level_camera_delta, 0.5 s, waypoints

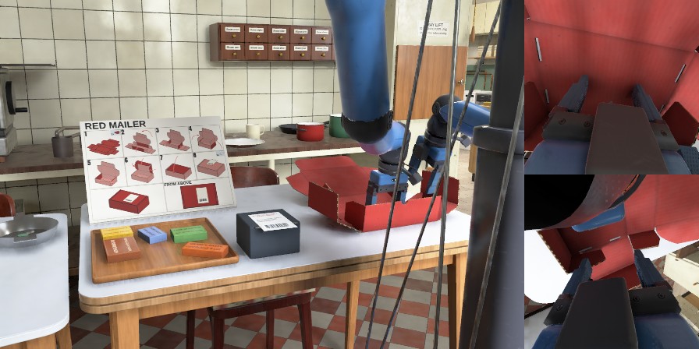R 449 305 1291, -12 93 35, -33 -37 87, 79. L 337 389 1254, -5 99 13, 93 0 37, 81. Base. Camera 1165, 0 22 98, 100 0 0

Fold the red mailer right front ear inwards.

R501513498500500501503 L472429503497538504500
